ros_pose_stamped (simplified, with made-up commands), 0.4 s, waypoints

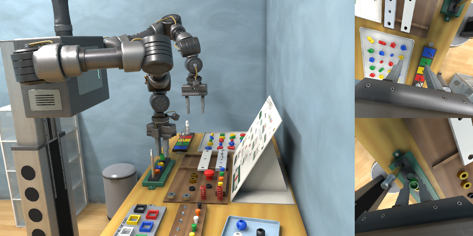R 388 32 65, 0 0 -100, 94 -34 0, 23. L 493 279 182, 0 0 -100, -100 0 0, 54. Base. Camera 687 -1191 502, -18 96 -23, 98 17 -6
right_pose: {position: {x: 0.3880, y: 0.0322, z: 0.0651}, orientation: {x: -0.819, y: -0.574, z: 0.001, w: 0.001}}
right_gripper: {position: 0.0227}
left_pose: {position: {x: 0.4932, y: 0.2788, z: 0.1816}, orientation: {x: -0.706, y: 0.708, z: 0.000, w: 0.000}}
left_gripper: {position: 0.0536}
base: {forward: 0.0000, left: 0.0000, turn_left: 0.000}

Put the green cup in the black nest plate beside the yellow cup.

right_pose: {position: {x: 0.3825, y: 0.0427, z: 0.0538}, orientation: {x: -0.819, y: -0.574, z: 0.000, w: 0.002}}
right_gripper: {position: 0.0000}
left_pose: {position: {x: 0.4933, y: 0.2782, z: 0.1817}, orientation: {x: -0.706, y: 0.708, z: 0.000, w: 0.000}}
